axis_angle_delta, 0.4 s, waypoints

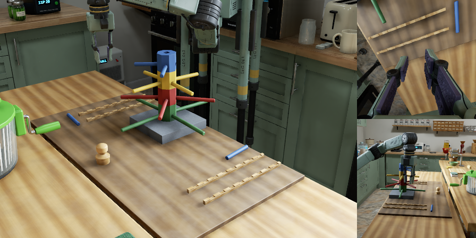R 648 -223 205, -1 0 -100, 67 -74 0, 29. Base. Camera 1832 561 621, -83 -35 -43, -39 92 -1

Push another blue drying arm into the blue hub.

position: 12.3 -3.3 -10.3; rotation: -0.01 -0.05 1.00 13.0; gripper: 3.0
base: 0.0 0.0 0.0
